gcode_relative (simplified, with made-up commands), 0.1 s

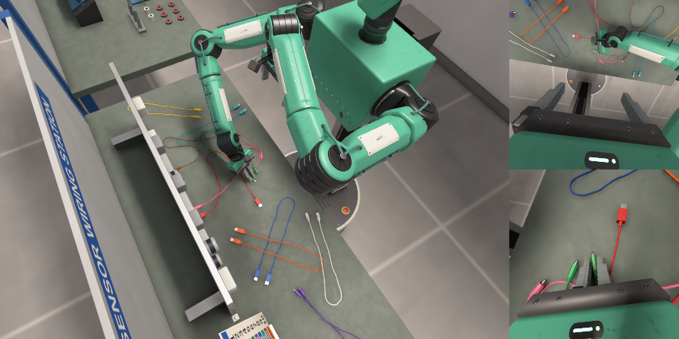R 429 -27 16, -23 53 -82, 92 39 0, 12. L 344 -50 492, 0 0 -100, 0 -100 0, 110. Base. Camera 754 497 1216, -26 -40 -88, -87 49 3

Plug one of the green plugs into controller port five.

T1 G91 G1 X0.0 Y0.0 Z0.0 A0.0 B0.0 C0.0 S0.0
